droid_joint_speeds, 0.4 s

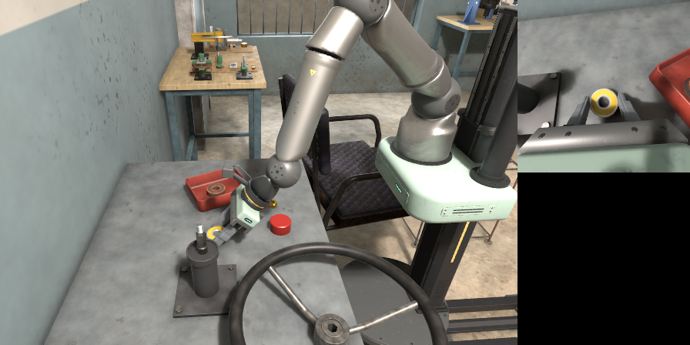R joints -21 45 8 111 -123 26 -37, 612 215 18, 66 -1 -75, -2 -100 0, 51. Torso joints 485. Base. Camera 566 852 589, -6 -84 -54, -100 8 0

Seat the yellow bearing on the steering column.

[-0.06, -0.13, -0.07, 0.02, 0.20, -0.09, -0.17, 0.63, 0.000, 0.000, 0.000, 0.000]
